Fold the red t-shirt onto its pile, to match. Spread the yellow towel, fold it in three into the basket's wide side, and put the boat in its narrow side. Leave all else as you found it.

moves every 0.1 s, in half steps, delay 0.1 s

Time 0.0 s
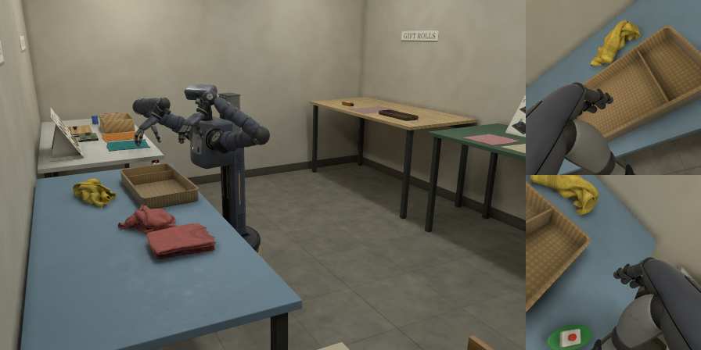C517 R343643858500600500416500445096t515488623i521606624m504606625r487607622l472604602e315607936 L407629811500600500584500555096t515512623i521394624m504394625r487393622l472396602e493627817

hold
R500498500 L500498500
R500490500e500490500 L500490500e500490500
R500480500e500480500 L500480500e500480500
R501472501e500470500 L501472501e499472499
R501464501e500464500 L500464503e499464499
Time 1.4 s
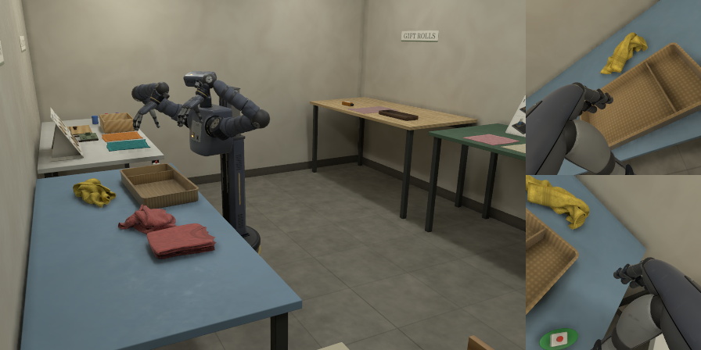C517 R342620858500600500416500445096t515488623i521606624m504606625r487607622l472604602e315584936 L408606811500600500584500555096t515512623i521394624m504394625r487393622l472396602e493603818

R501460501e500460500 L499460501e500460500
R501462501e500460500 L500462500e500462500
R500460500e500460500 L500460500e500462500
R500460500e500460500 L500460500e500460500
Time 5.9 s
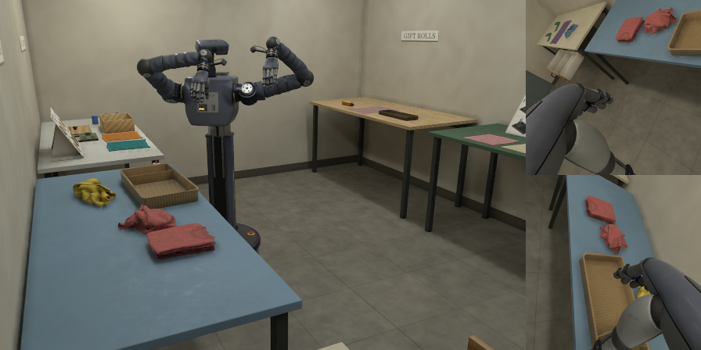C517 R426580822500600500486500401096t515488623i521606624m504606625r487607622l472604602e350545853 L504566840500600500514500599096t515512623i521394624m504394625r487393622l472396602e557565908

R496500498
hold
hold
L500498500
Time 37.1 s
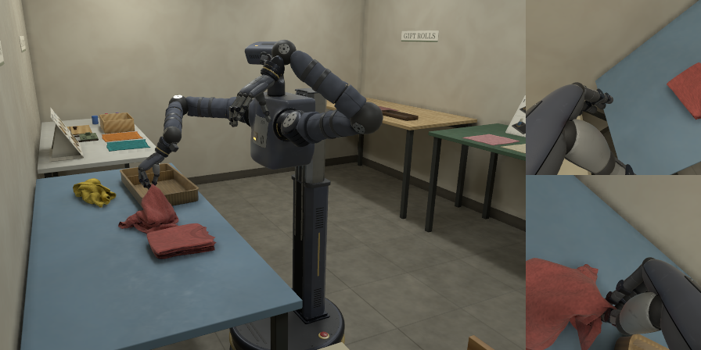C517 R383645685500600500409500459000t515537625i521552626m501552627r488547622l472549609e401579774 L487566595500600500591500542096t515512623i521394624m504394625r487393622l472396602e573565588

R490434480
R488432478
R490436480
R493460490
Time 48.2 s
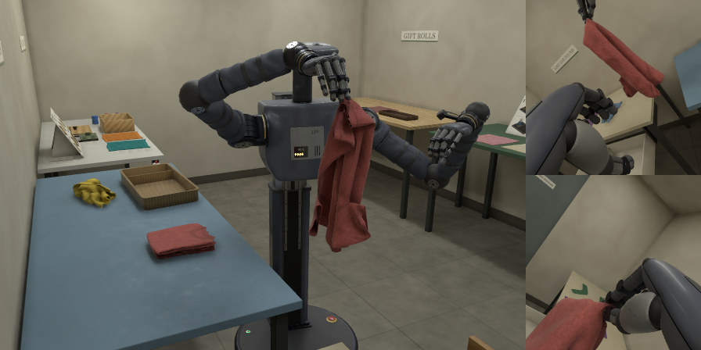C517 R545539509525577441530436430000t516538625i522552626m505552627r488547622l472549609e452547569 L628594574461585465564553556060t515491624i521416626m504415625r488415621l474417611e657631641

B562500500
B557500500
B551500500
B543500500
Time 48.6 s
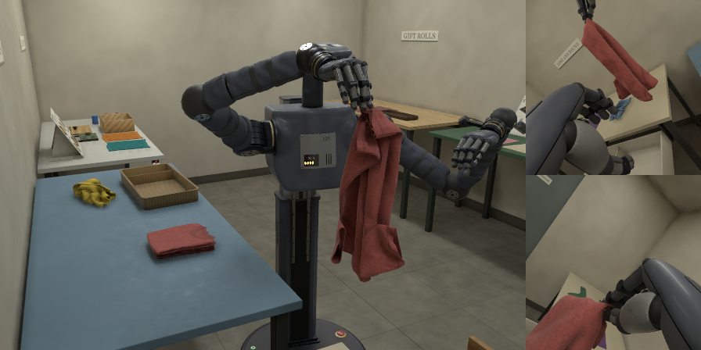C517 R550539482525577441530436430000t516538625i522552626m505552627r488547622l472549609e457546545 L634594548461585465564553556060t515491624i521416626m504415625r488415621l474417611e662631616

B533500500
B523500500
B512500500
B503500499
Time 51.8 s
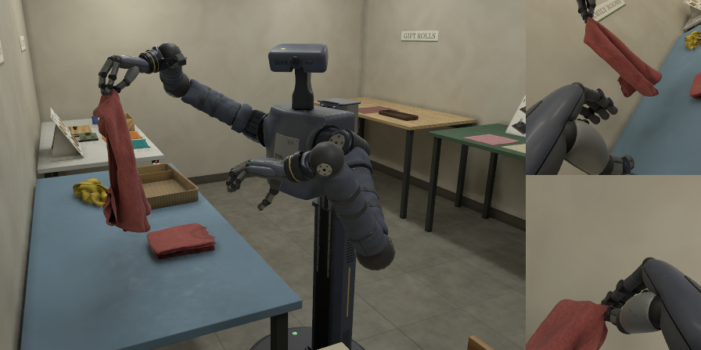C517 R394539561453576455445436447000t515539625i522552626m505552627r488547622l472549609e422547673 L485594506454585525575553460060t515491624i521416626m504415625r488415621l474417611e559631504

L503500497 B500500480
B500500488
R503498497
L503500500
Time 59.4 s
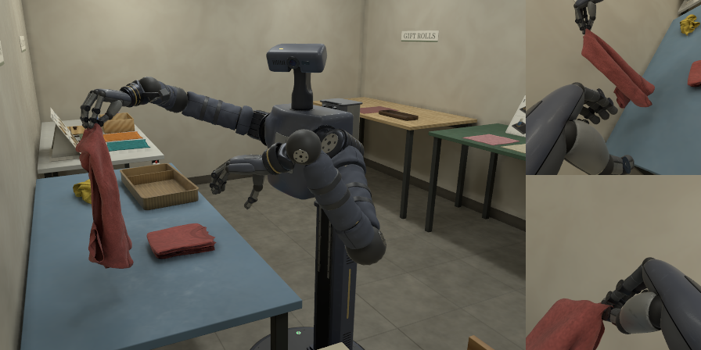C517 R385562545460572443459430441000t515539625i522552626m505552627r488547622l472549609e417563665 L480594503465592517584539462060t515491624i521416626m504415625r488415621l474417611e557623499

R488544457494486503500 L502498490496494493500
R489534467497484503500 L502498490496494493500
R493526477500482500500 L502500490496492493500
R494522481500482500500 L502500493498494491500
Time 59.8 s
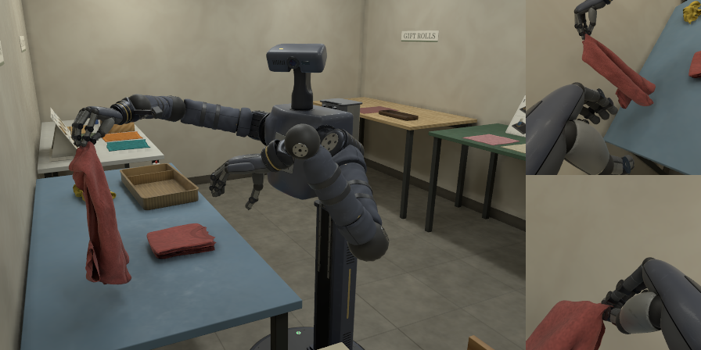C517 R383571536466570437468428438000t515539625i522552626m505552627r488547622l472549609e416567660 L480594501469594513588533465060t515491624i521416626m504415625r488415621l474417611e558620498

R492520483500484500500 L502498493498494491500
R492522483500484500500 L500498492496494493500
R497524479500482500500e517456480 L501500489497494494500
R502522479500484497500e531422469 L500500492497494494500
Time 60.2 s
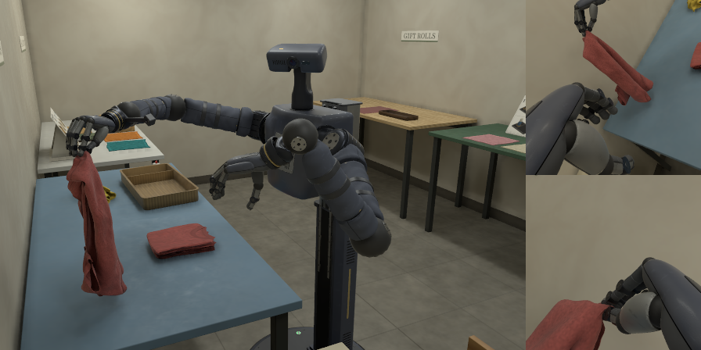C517 R382576532475570433476429434000t515539625i522552626m505552627r488547622l472549609e418563657 L480594499474596510591527468060t515491624i521416626m504415625r488415621l474417611e558617496

R495510488499490499500e543408464 L503500494
R490502495499494501500e541428462 L504498496497498497500
R492508497500492500500e530460462 L502498496497496494500
R491518490500488500500e519490461 L499498493497494494500
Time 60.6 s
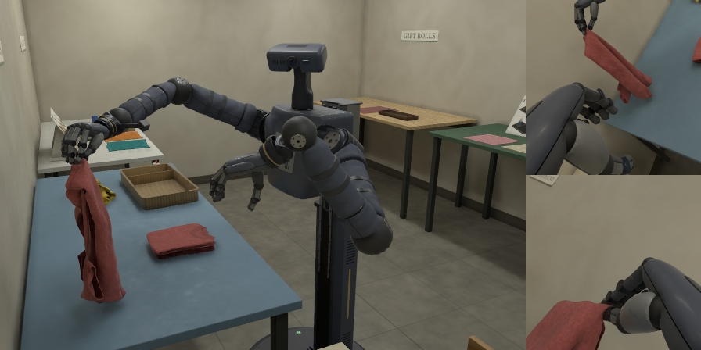C517 R381578529480569431481428433000t515539625i522552626m505552627r488547622l472549609e426548648 L481594497478597507593524471060t515491624i521416626m504415625r488415621l474417611e559615495

R491520487500486500500e507508464 L498500491497496494500
R496514490 L499500496499498496500
hold
hold
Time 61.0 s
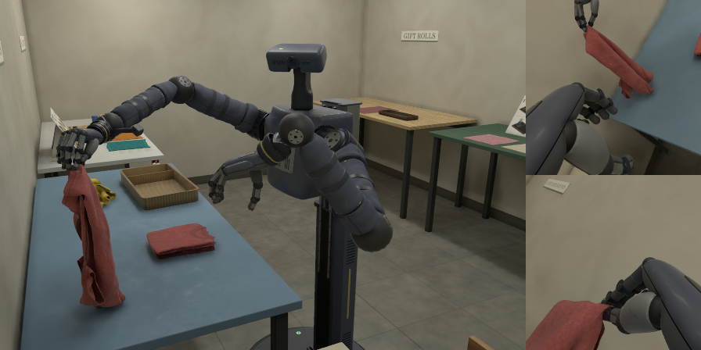C517 R380581526486570430486428432000t515539625i522552626m505552627r488547622l472549609e427549644 L481594496481598506594520473060t515491624i521416626m504415625r488415621l474417611e558613495

hold
hold
hold
hold
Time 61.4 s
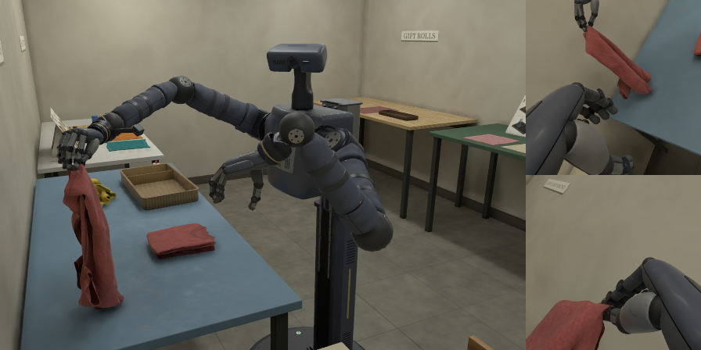C517 R380581527485569430486428432000t515539625i522552626m505552627r488547622l472549609e427549644 L481594496481598506594520473060t515491624i521416626m504415625r488415621l474417611e558613495

hold
hold
hold
hold
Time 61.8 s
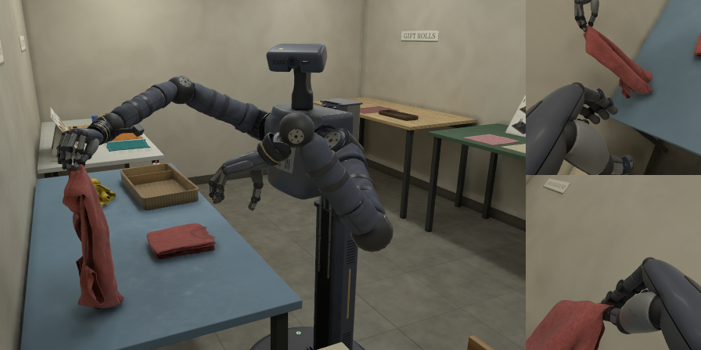C517 R380581527485569430486428432000t515539625i522552626m505552627r488547622l472549609e427549644 L481594496481598506594520473060t515491624i521416626m504415625r488415621l474417611e559613495

hold
hold
hold
hold
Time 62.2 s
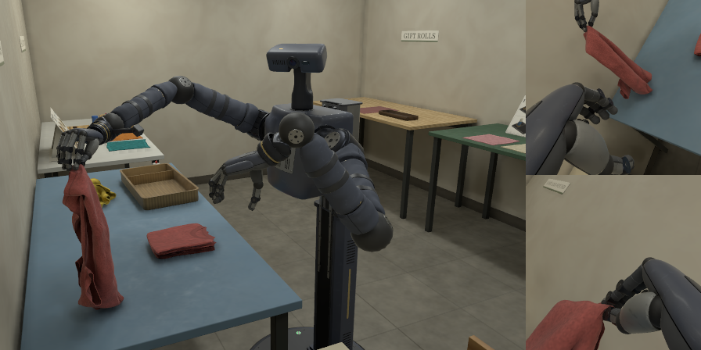C517 R380581526485569430486428432000t515539625i522552626m505552627r488547622l472549609e427549644 L481594496481598506594520473060t515491624i521416626m504415625r488415621l474417611e558613495

hold
hold
hold
hold
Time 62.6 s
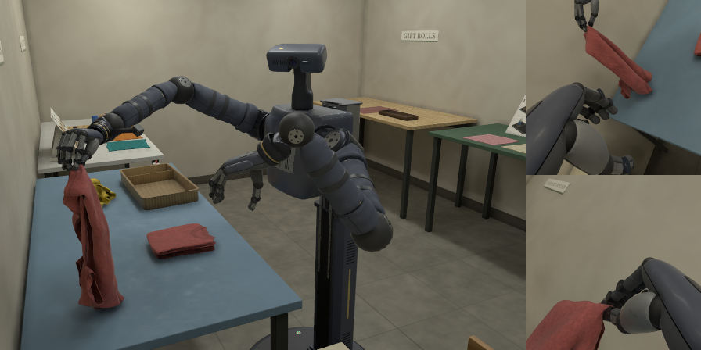C517 R380581526485569430486428432000t515539625i522552626m505552627r488547622l472549609e427549644 L481594496481598506594520473060t515491624i521416626m504415625r488415621l474417611e558613495

hold
hold
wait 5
R501512501e491512505 L499500499499502499500
R504526502e482526513 L497500497497504494500e505482493
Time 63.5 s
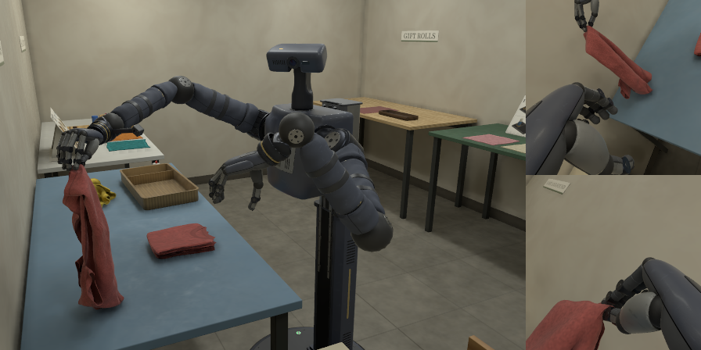C517 R380581526485569430486428432000t515539625i522552626m505552627r488547622l472549609e426550644 L481594496481598506594520473060t515491624i521416626m504415625r488415621l474417611e558613495

R504532504e479530516 L496500496497504494500
R505530506e482528516 L496498496497504494500e506476495
R519538509e475540528 L497498497497504494500
R535550514e464564546 L499500496497504494500
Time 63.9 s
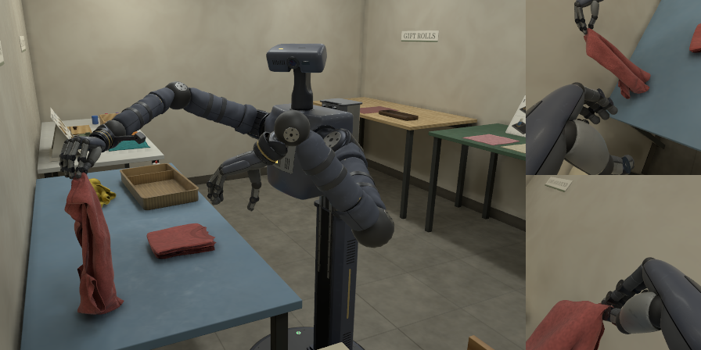C517 R381588527485569430486428432000t515539625i522552626m505552627r488547622l472549609e421557649 L480594495486599504594515469060t515491624i521416626m504415625r488415621l474417611e559608493

R539552516500498500500e459594553 L497500497497504494500
R536548516e464620549 L497498497497504494500e496486496
R535548517 L497500497497504494500e502484496
R537548517 L497500494497504494500
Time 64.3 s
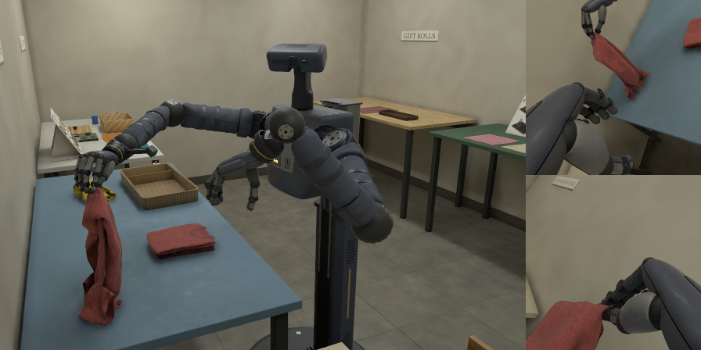C517 R389600531486570430486429431000t515539625i522552626m505552627r488547622l472549609e414582660 L480594494490600503594510466060t515491624i521416626m504415625r488415621l474417611e558606493

R539548519 L497500494497504494500e494488497
R540550518 L499500496497504494500
R544548519504500499500 L497498497497504494500
R553544522510502496500 L497500497497504494500e492488497
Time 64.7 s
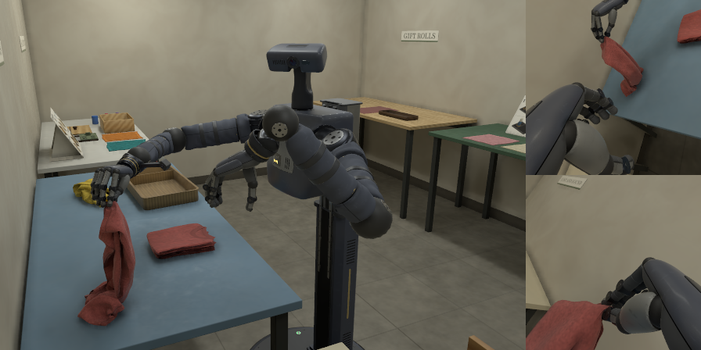C517 R398611535486570430486429431000t515539625i522552626m505552627r488547622l472549609e415603665 L480594493495600501593505463060t515491624i521416626m504415625r488415621l474417611e555603492

R557542524513502496500 L496500496497504494500e499482496
R558542525516502497500 L499498496497504494500
R557542524516502497500 L499500496497504494500e494484497
R557542524514500495500e511532509 L496500496497504494500
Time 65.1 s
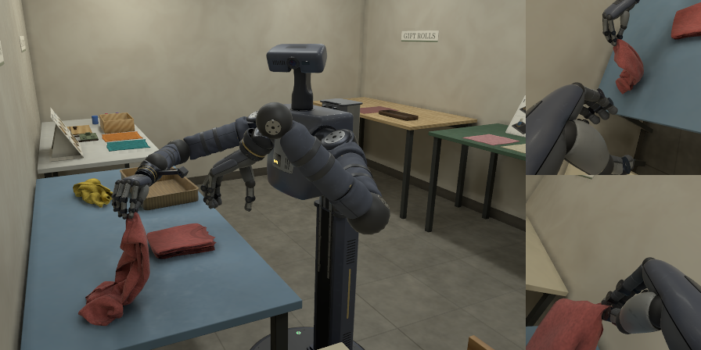C517 R410621540486577438483436425000t515539625i522552626m505552627r488547622l472549609e417611669 L479594492500600499592500460060t515491624i521416626m504415625r488415621l474417611e554600491

R557544524514500495500e511530509 L496500496497504494500e496486498
R557544524516502497500 L497500497497504494500
R557544524516502497500 L499500496497504494500e496488498
R558544523516502497500 L497500494497506494500
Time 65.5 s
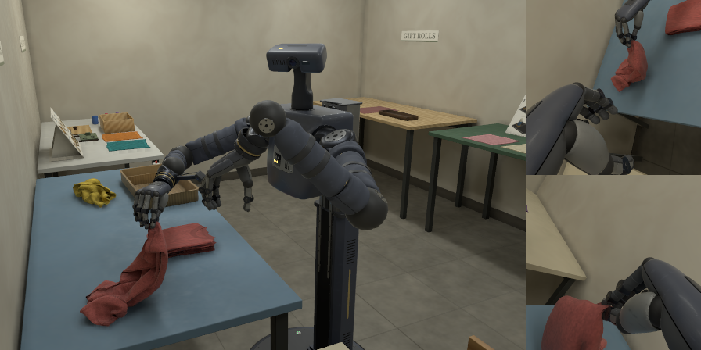C517 R422631546488584447480446418000t515539625i522552626m505552627r488547622l472549609e420617670 L479594491504600497590495457060t515491624i521416626m504415625r488415621l474417611e553597491

R558544523514502495500i497474487 L497500494497506494500e496486498
R557542524514500495500 L497500497497504494500
R557544524516500497500 L499498499
R557542524516502497500
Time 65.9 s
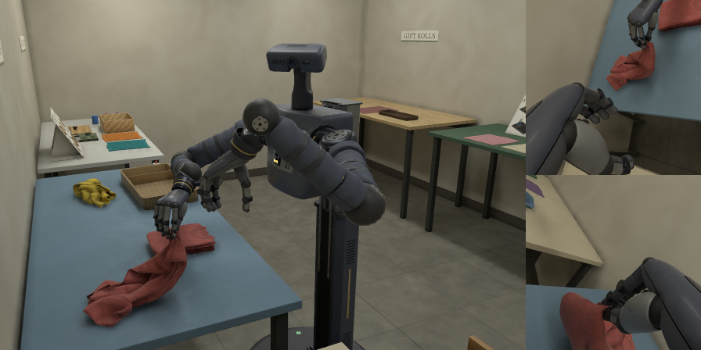C517 R435641552490590457478456413000t515539625i521552626m505552627r488547622l472549609e422622670 L478594489508600495588490454060t515491624i521416626m504415625r488415621l474417611e551595490

R557544524516502497500 L500500500
R556544523516502497500
R556544523516502497500
R557544524514502495500
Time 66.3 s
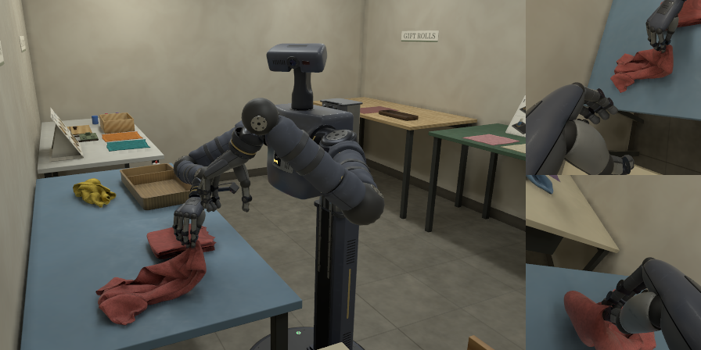C517 R447651557492594468475467409000t515539625i521552626m505552627r488547622l472549609e425627668 L478594489508600495588490454060t515491624i521416626m504415625r488415621l474417611e551595490

R557544524514502495500e509514483
R557544524516502497500
R557544524516502497500
R556544523516502497500
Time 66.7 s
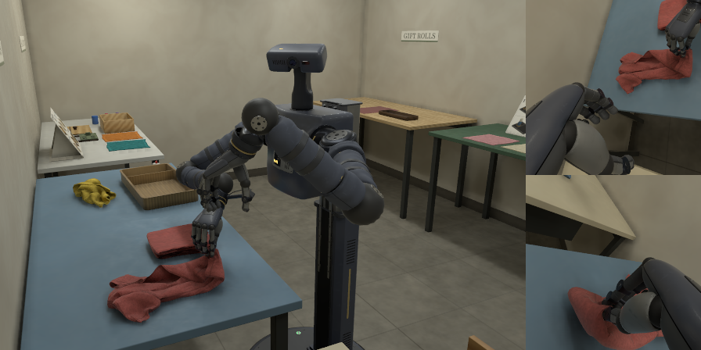C517 R460661563494598479473478406000t515539625i521552626m505552627r488547622l472549609e427632664 L478594489508600495589490454060t515491624i521416626m504415625r488415621l474417611e551595490

R556544523516500497500
R557544524516500497500
R540530518511502498500
R517512506
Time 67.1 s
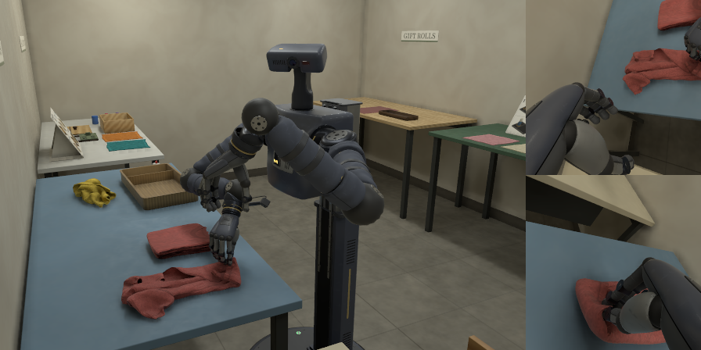C517 R472671568497599490471489405000t515539625i521552626m505552627r488547622l472549609e432637660 L478594489508600495589490454060t515491624i521416626m504415625r488415621l474417611e551595490

hold
hold
hold
hold
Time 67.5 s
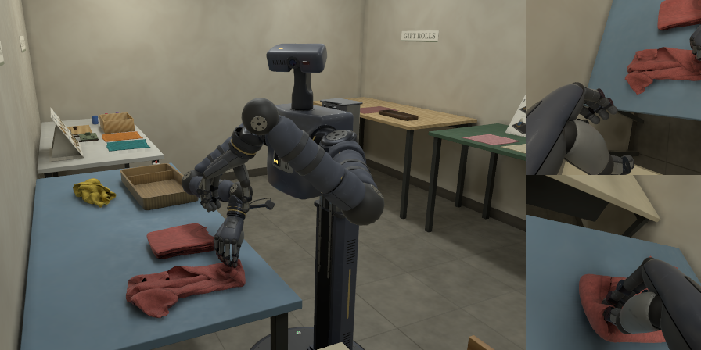C517 R473671568497600491471490405000t515539625i521552626m505552627r488547622l472549609e432637660 L478594489508600495589490454060t515491624i521416626m504415625r488415621l474417611e551595490

hold
Rt505540478i497475488
Rt503526487i499486494m500495495r499507501l499506501
Rt501501497i500507500m499512500r499516501l498517501
Rt500484499i499518499m499518499r500520500l500524500
Rt500480500i499519499m500517499r501514499
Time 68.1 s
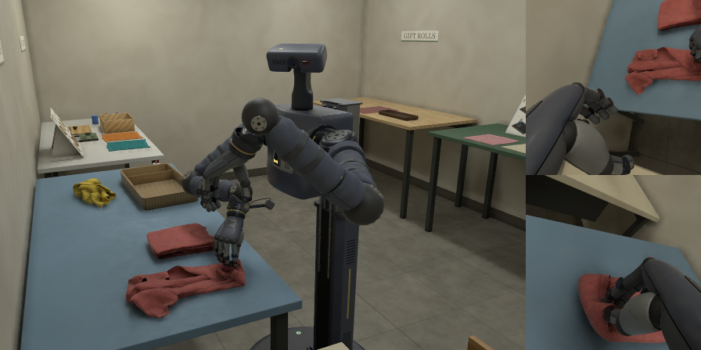C517 R473671568497600491471490405006t515538623i522558626m504561626r487561623l470563611e432637660 L478594489508600495589490454060t515491624i521416626m504415625r488415621l474417611e551595490

Rt500480501i498517499m500512499r501508499l502510499
Rt500492500i499506499m500505499r500507500l501504499
Ri500501500m500501500
R501494501t500498500i500502500m500503500r500507500l500505500
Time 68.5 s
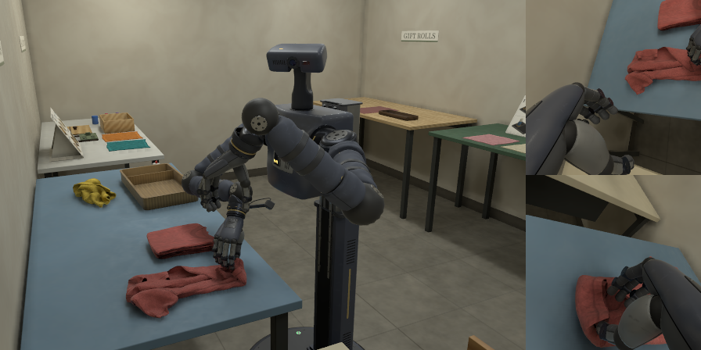C517 R473671568497600491471490405037t515521624i521573625m504572625r488571622l472574609e432637660 L478594489508600495589490454060t515491624i521416626m504415625r488415621l474417611e551595490

R503474503
R503452503t500495500i500505500m500505500r500505500l500505500
R504442504t500495500i500505500m500505500r500505500l500505500
R503448506
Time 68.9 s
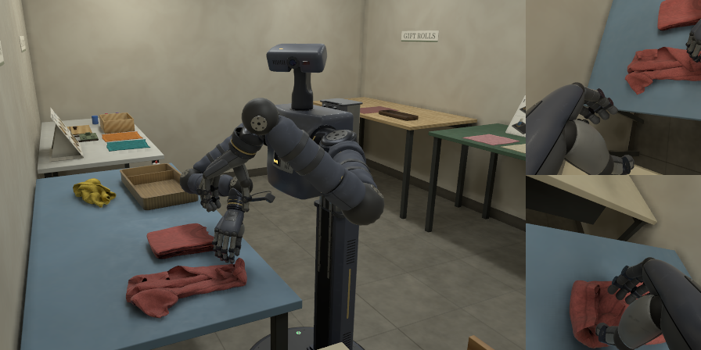C517 R474662569497599491471490405046t515517624i521577625m504577625r488577622l472580609e430633657 L478594489508600495589490454060t515491624i521416626m504415625r488415621l474417611e551595490

R501470504
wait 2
R500500500
hold
R496496501501502499500 L497502503t500499500
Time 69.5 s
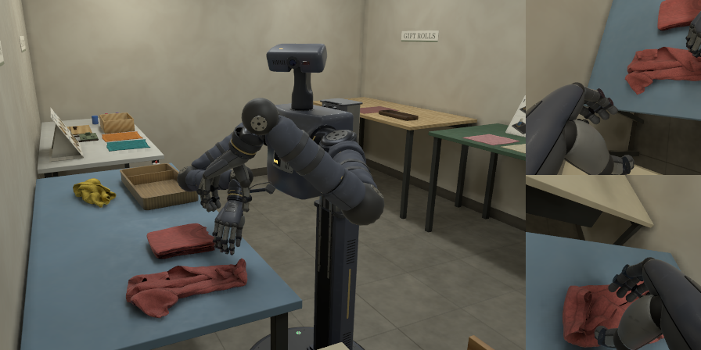C517 R474659570497600491471490405050t515515624i521579625m504579625r488580622l472582610e429632656 L478594489508600495589490454060t515491624i521416626m504415625r488415621l474417611e551595490

R471478504503508497500 L481518509500496500500m500501500l499496499
R444458507506514497500 L462536518501492501500m499500500r500501500l499496498e496512501
R433448509507516496500 L454542523500488503500t500495500i500502500m500502500l499497498
R432446511507518496500 L452542525500488503500t500499500i500499500m500501500l499497499
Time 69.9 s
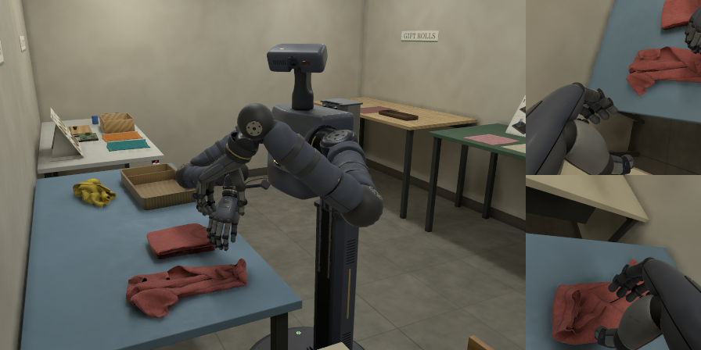C517 R466652571498600494464494407050t515515624i521579625m504579625r488580622l472582610e425626658 L473599492508600496590491458059t515490624i521416626m504416625r488416621l474416611e550597491

R432446511507518496500 L455542525501488504500t500495500i500502500m500502500l499499499
R433450509507516496500 L456542523501488504500t499500500i500500499m500501500r500501500l499497498
R433468504506514497500 L456542523500490503500t500501500i500502500l499498498
R436484498503512500500 L455542525501490501500t500501500i500500499r500502500l499495498
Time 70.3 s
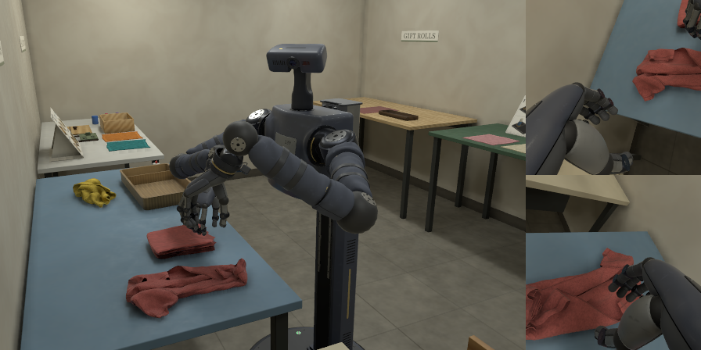C517 R451641573501600499452500412050t515515624i521579625m504579625r488580622l472582610e420618661 L463608497506600497594493467054t515487624i521417625m504417625r488417621l473418611e546602492

R435492497501510501500 L454542523503488503500t500501500i500501500m500501500l499499498
R437492496500508500500 L454544523501488504500t500499500
R437494496500508500500e496494517 L455542525500488503500t500499500i500501501m500501500l500502500
R437494496499508501500e498496515 L455542525500488503500r500501500
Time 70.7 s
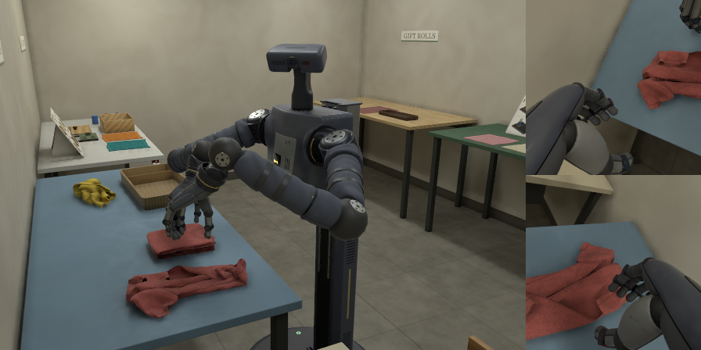C517 R437639572501600500446501416050t515515624i521579625m504579625r488580622l472582610e419615665 L452618502504600499597495475054t515487624i521418625m504418625r488418621l472416609e541607493

R435494497499508501500e496492514 L455542525501490504500t500495500i500503500m500502500l500501500
R435492497500510500500e495490510 L456542523501490504500t500499500i500502500r500501500l500501500
R435492497500510500500e497490506 L455542522500488503500t500495500i500503500l500501500
R437492496500508500500 L454542523500488503500t500501500i500501500r500501500l500501500
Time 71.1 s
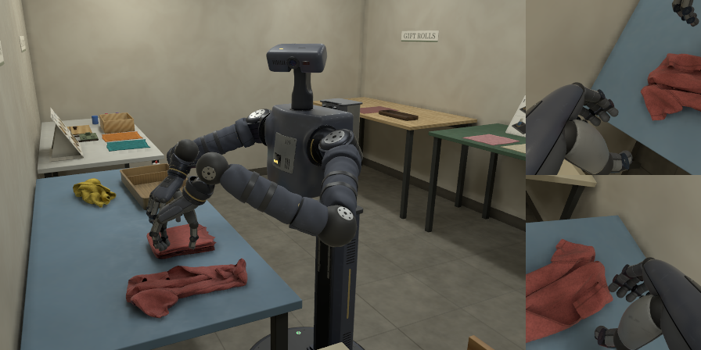C517 R422638571501600500440501420050t515515624i521579625m504579625r488580622l472582610e418613667 L442627508502600500599498483050t515485624i521420625m504420625r488419622l472417609e535612496

R437492496499508501500 L455542525500488503500
R441494497499508501500 L458540522500490503500
R463496498 L474524513500494503500
R487498501501502501500
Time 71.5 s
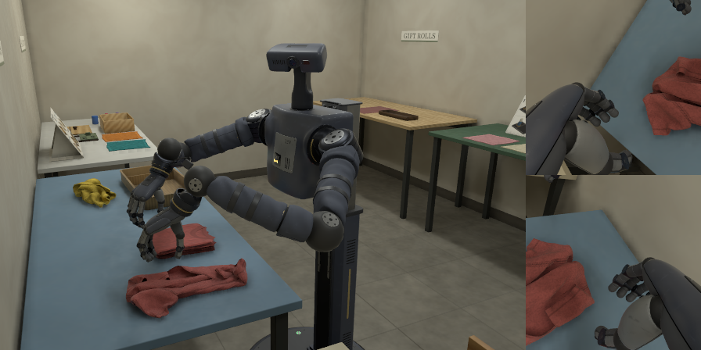C517 R409637571501600500436500423050t515515624i521579625m504579625r488580622l472582610e418611667 L433636513501600500600499491050t515485624i521421625m504420625r488420622l472418609e530616499

hold
hold
hold
R500500500
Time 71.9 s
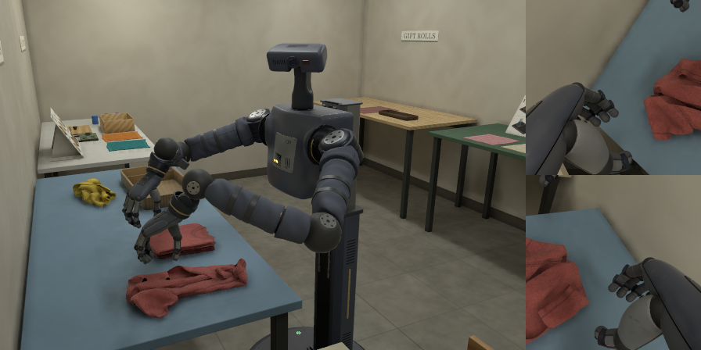C517 R409636571500600500436500423050t515515624i521579625m504579625r488580622l472582610e417611667 L433636513500600500600500492050t515485624i521421625m504420625r488420622l472418609e530616499

R496516493i500499500l501499500 L493516504500498500500t500499500m500502500r500502500l500501500
R487544482 L481546512500496500500
R479566473t500501500m500499500r500499500 L472568517500494500500t500497500i500502500m500501500l500502500
R476572471 L468572515500492500500t501490499i500506500m500502500
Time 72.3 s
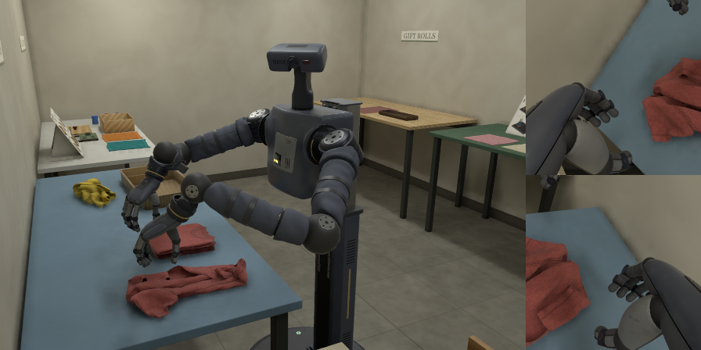C517 R407643568500600500436501423050t515514624i521579625m504579625r488580622l473582610e419614665 L430643514500600500600500494048t515485624i521421625m504422625r488421622l472419609e528620501

R477570472t500503500i500499500l500499500 L468572518500494500500t500497500i500502500r500502500l500502500
R479568473t500501500m500499500e515532481 L468570518499494501500t501489498i500506499m500505499
R477570472t500503500i500498500r500499500l500499500 L471570518499492501500t499503500i500499500m500502500r500502500l500502500
R477570472t500507500i500496500m500498500 L469570517501492501500
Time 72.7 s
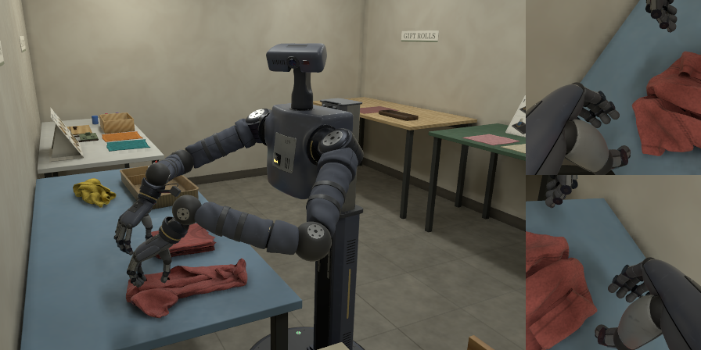C517 R402658562501600501436501423047t515516624i521578625m504578625r488579622l473581610e422620660 L423659518500600500600500499036t516476624i521426625m504425625r488423622l472421609e524627507

R481562479t500500501i500499500m500499500 L477564513t499506501i500498500
R492552491499500501500t500498500i500501500 L490552507500498500500
R500544497 L499544501
R503542500 L501540501
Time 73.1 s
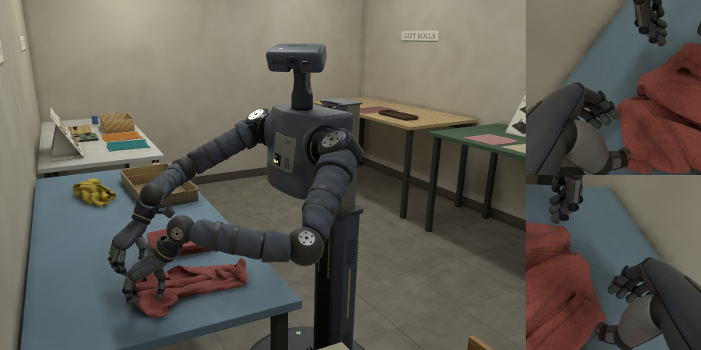C517 R398672558500600500436500423044t515517625i521577625m504577625r488578622l473580610e424624657 L419672520501600501600499502042t515482624i521425625m504425625r488423622l472422609e522631511

R501536501 L500536500
R499524501 L500524500
R500514500 L500514500
R500512500 L501512501
